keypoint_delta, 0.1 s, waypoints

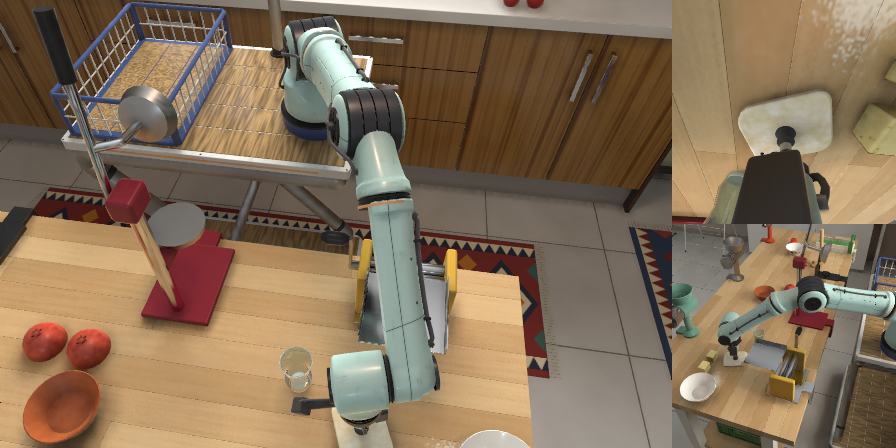R 38 869 286, 6 100 2, 22 0 -98, 0. Camera 880, -1 76 65, 100 1 0

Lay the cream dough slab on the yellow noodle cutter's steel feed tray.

R501479502501501500501500500
